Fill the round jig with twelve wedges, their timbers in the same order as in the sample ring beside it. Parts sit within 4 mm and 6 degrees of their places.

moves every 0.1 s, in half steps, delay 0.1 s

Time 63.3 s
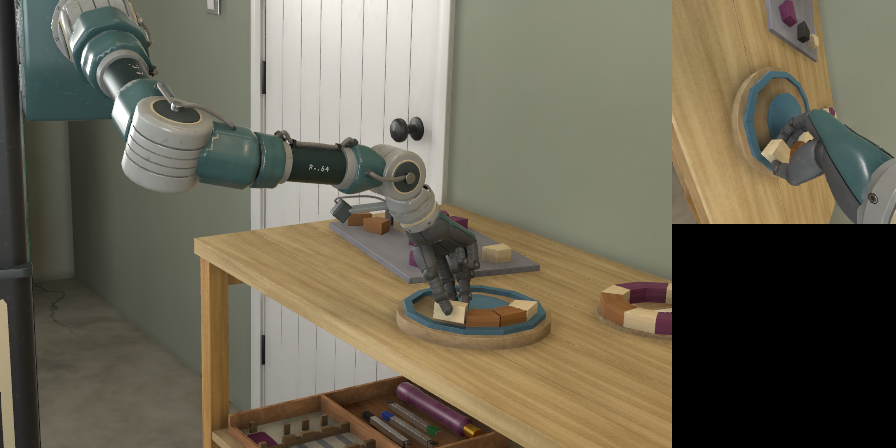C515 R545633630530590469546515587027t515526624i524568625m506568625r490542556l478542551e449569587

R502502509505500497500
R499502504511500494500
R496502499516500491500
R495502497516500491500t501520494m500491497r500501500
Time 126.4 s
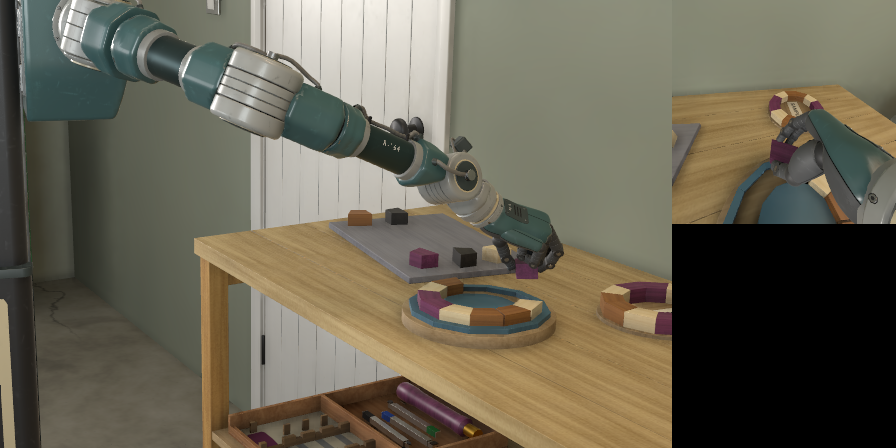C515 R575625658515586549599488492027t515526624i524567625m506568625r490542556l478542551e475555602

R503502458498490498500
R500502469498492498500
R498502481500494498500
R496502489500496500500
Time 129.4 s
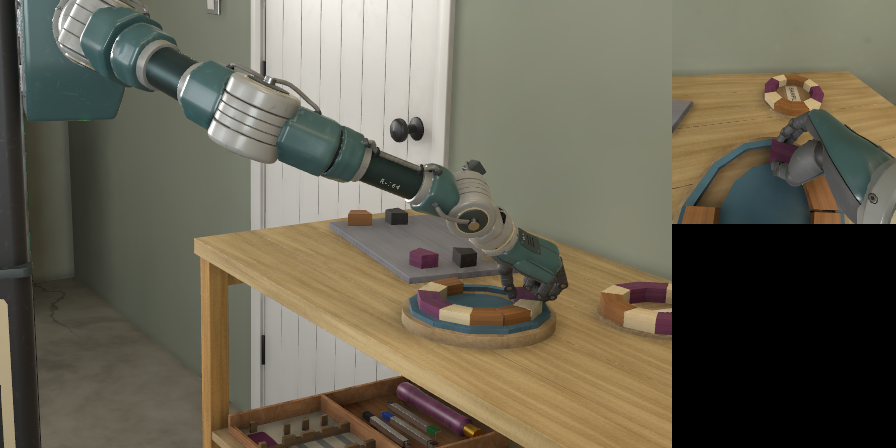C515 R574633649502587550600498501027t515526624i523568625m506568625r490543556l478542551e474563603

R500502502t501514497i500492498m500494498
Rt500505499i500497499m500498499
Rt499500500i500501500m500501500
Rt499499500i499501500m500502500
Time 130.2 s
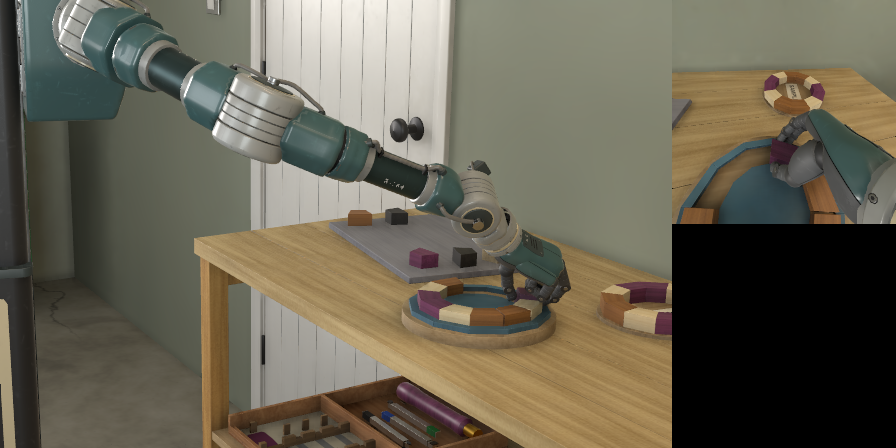C515 R575634649500587550600500501033t515523624i523571626m507571625r490543556l478542551e475563605

Ri501503500m500503500r500498506l500499504
Rr500499504l501499503
Rr500497504l501500506
Rr500499505
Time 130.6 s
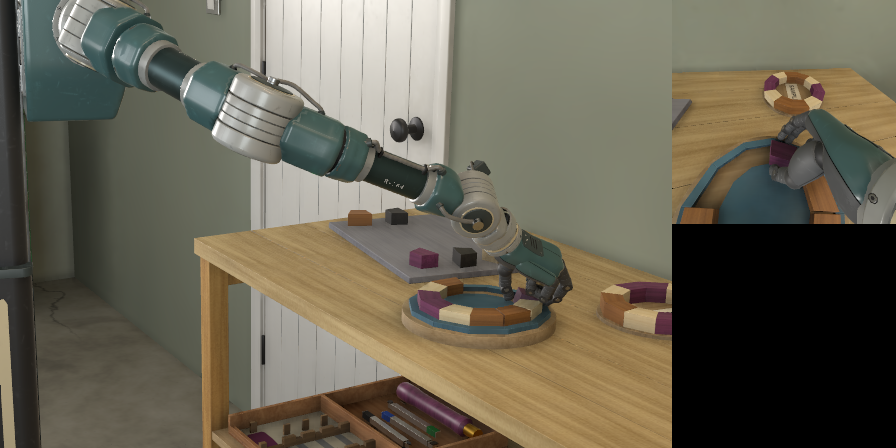C515 R575634649500587550600500501040t515519624i524575626m507575625r490541561l478540554e475563605

hold
Rr500501503l500500502
hold
Rr500500501
R498494502
R497486504
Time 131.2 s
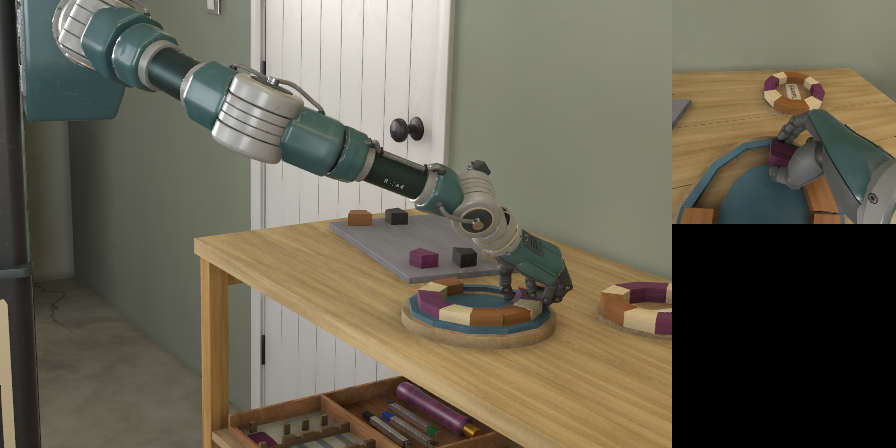C515 R575634649500587550600500501041t515519624i524575626m507575625r490540566l479539560e475563605

R497476504
R495466503
R492460511496496497500
R482456527490490490500e498466487
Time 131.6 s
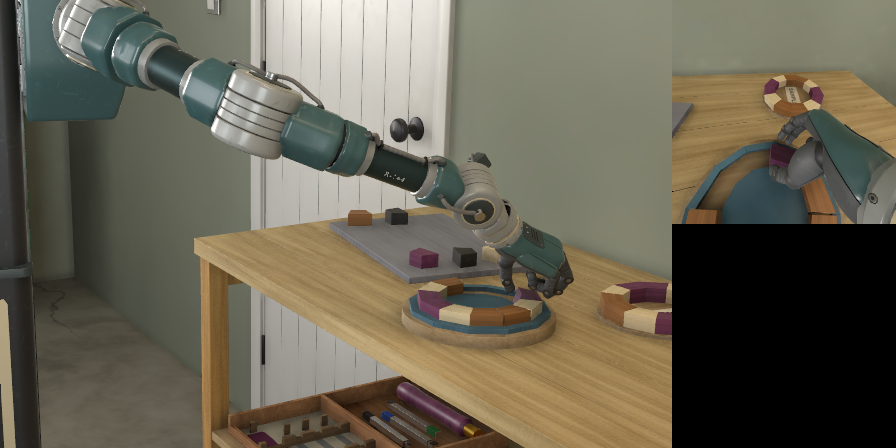C515 R575630649500587549600499501041t515519624i524575626m507575625r490540566l479539560e475561604

R470462545483486484500e491460482
R460468565478484479500e493458484
R454478574476484477500e500468492
R454484576476482477500e497486495
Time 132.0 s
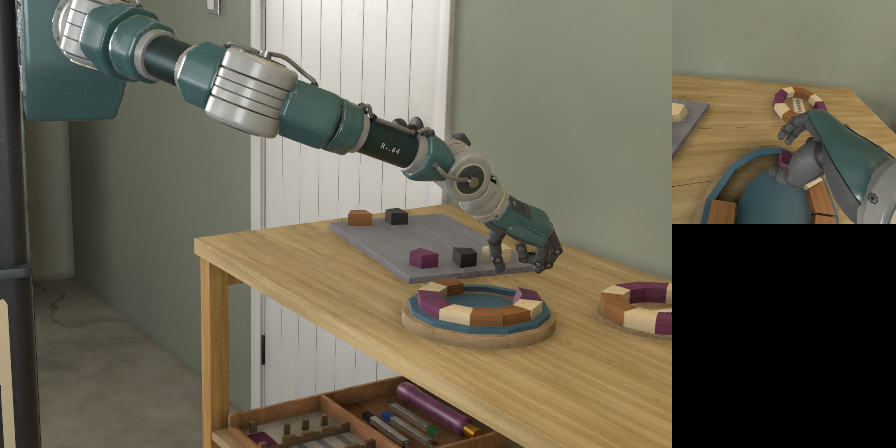C515 R570623656505591540599490509041t515519624i524575626m507575625r490540566l479539560e473554600

R455492572478484479500
R452496576475482481500
R451496582471482480500
R449496588469480483500
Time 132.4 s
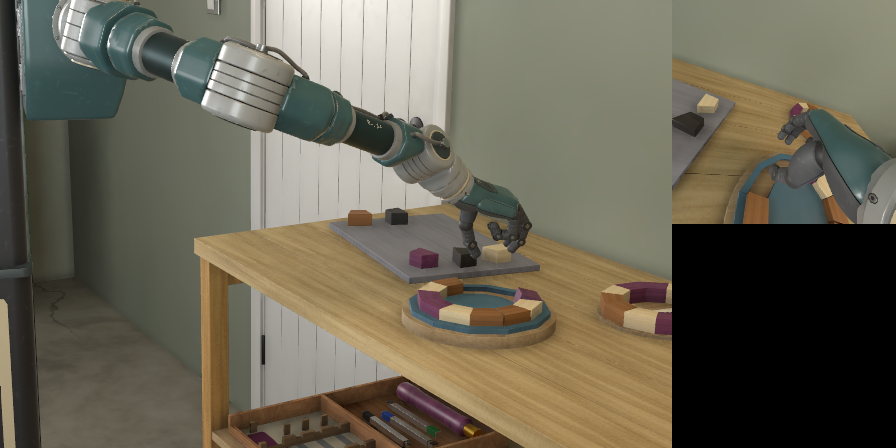C515 R562621670516595526595478523041t515519624i524575626m507575625r490540566l479539560e472553599

R451498588466480487500
R452500586465480491500e538504543
R452504584464480497500
R452508584463480501500
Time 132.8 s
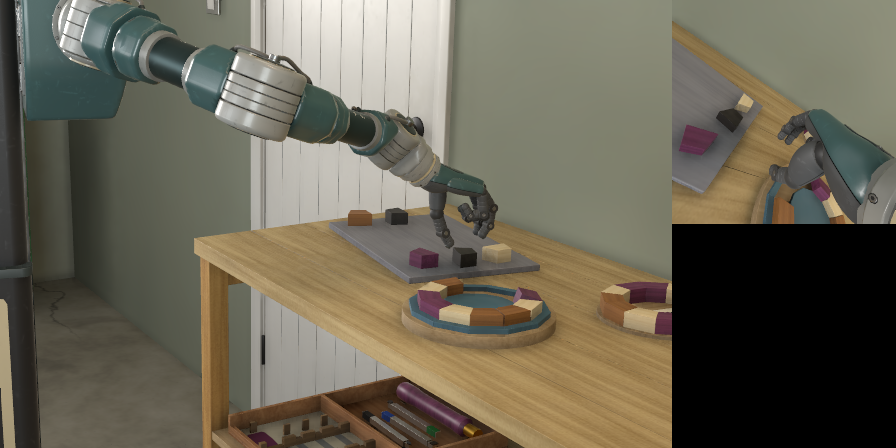C515 R553621686523597507588476541041t515519624i524575626m507575625r490540566l479539560e477556605

R452512586463480503500m500501500
R455514581465482503500
R461514572469484504500e544498576
R468518555475486503500
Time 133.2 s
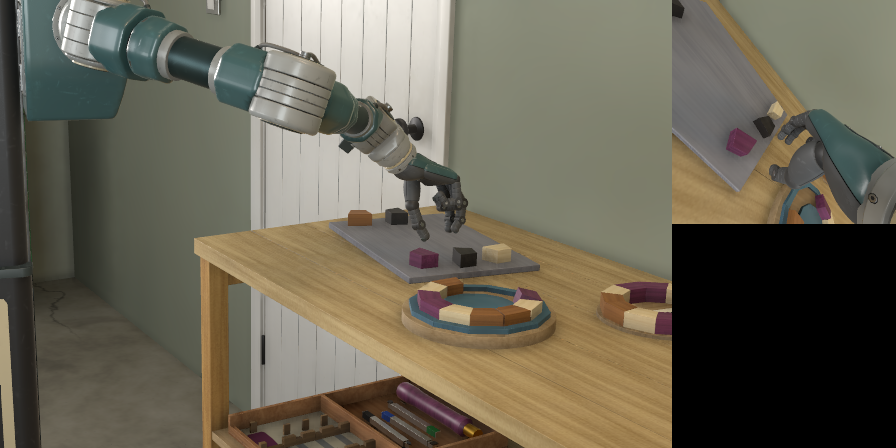C515 R544623702523596486582489556041t515519624i524575626m507575625r490540566l479539560e487557618

R476518540479490502500
R483516523487494502500
R491510513494496501500
R495506503
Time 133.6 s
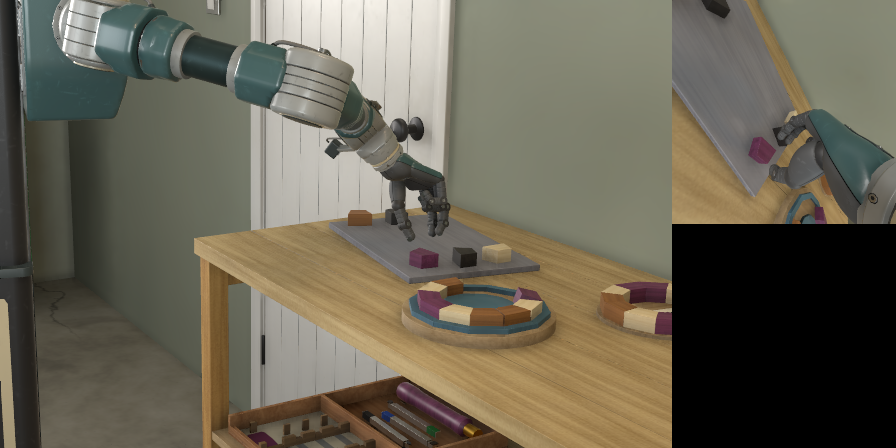C515 R539627710523593473577499563041t515519624i524575626m507576625r490540566l479539560e492557629

R496502501498498500500
hold
R497498504500500500500
hold
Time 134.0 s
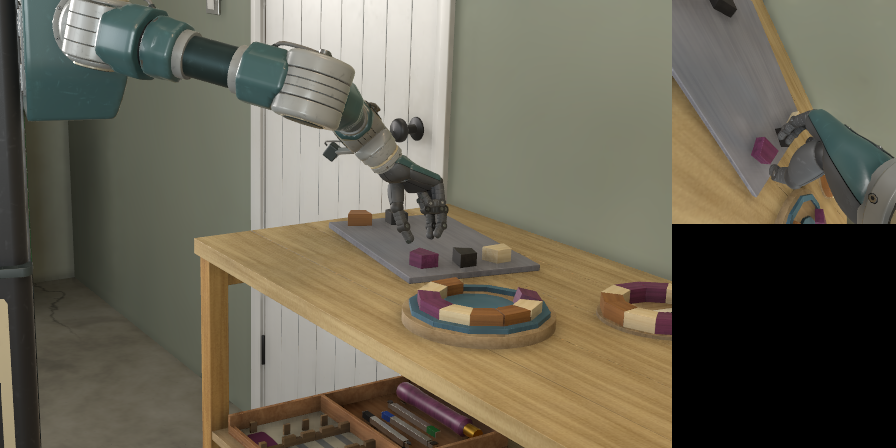C515 R538628710524593472577500564041t515519624i524575626m507576625r490540566l479539560e492558630

R498504502
R498516500500502500500
R498526500t500502500i500498500m500499500
R498530502t500507499i499496499m500497499r500500499l500500499
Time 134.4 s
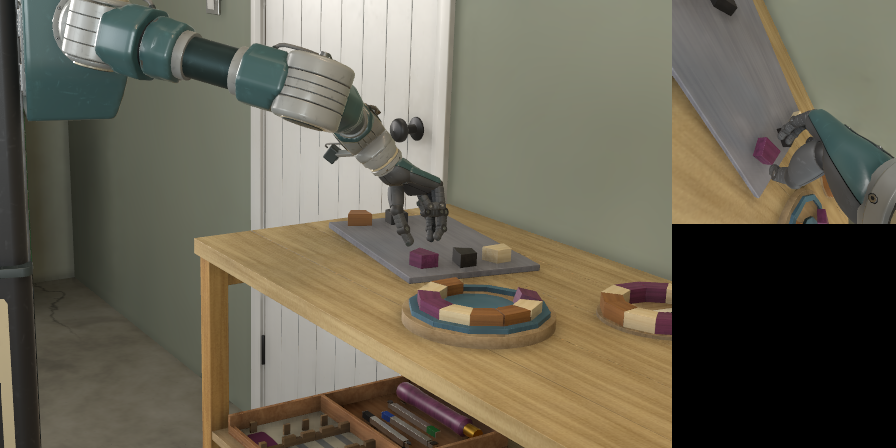C515 R539630710523593472577500563041t515519624i524575626m507576625r490540566l479539560e492558630

R498528502t500502500i500499500m500499500r500501500l501500500
R498524502m500498500r500501500
R498516502r500500501
R498508502t500498500m500499500
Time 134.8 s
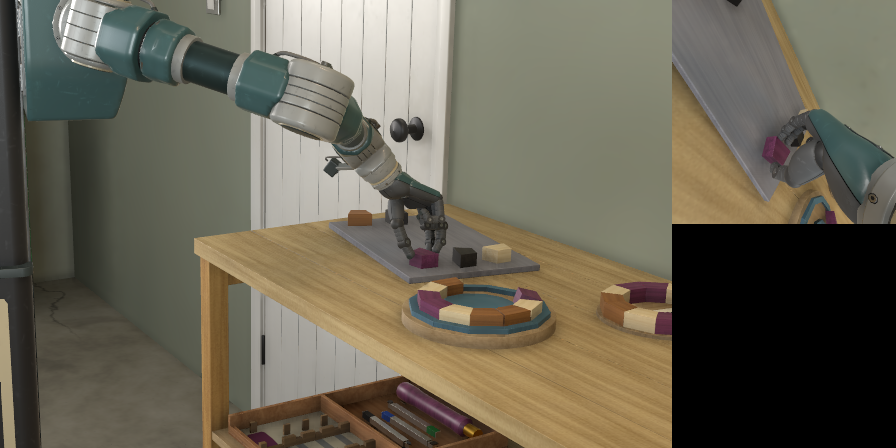C515 R539635711523593472577500563036t515522624i524573625m507574625r490541566l479539560e492562631

hold
hold
R496500501t500502500i500497500m500498500
Rt500505500i500494500m500495500
hold
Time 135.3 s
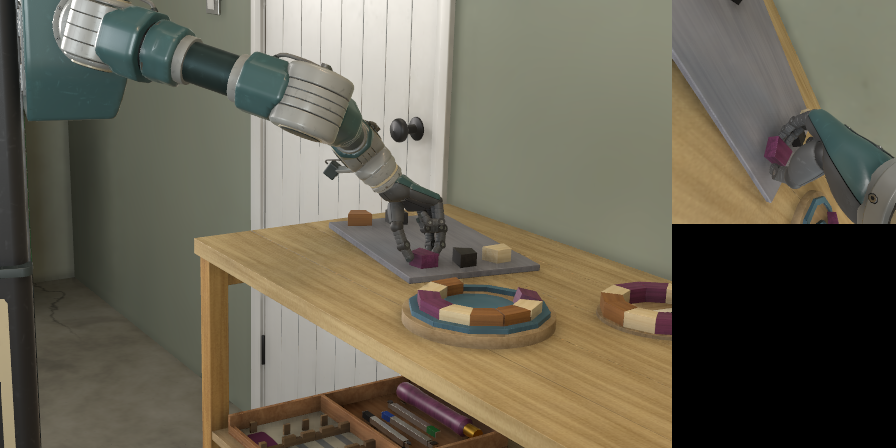C515 R539636711523593472577500563037t515521624i524573626m507573625r490540566l479539560e491562632

Rt500504500i500494500m500495500
Rt500501500i500498500m500499500
Rt501509498i499495499m500496499r500500498l500500499
Rt501517495i499492497m499493497r500500497l500500497
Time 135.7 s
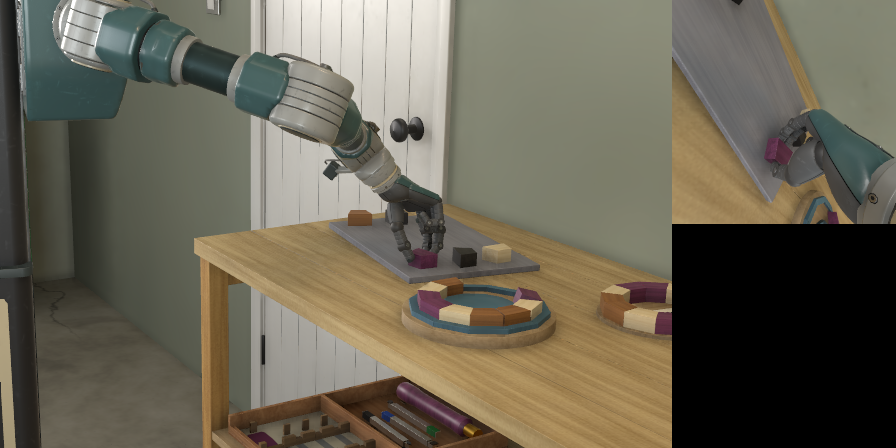C515 R538636711523593472577500563030t515523625i524568626m507568625r490540566l479539560e491562631

Rt502520494i499491497m499492496
Rt501520495i499489497m499490497r500500497
Rr500500497l501500498
Rl501500498
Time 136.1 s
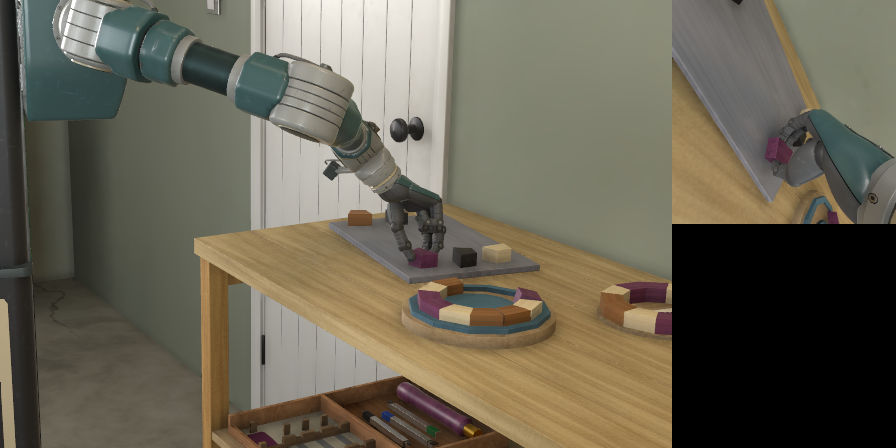C515 R538636711523593472577500563027t515526624i524567625m506568625r490540563l479539557e491562631

Rr500500497l501501498
Rr500500497l500500498
hold
Rt502520494r500501497l500500498
hold
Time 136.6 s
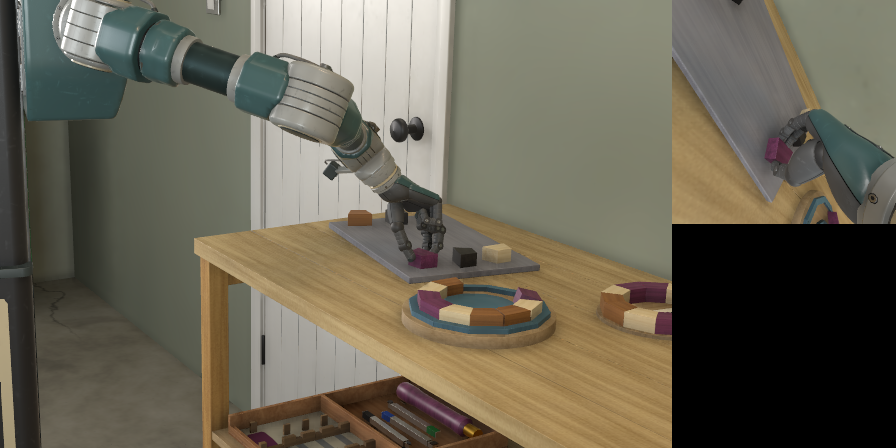C515 R538636711523593472577500563027t515525624i524567625m506567625r490540559l479540553e491562631

R500500500
Rr499501499l500501499
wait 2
R498490502r500501499l500501499
R498480502e503484496
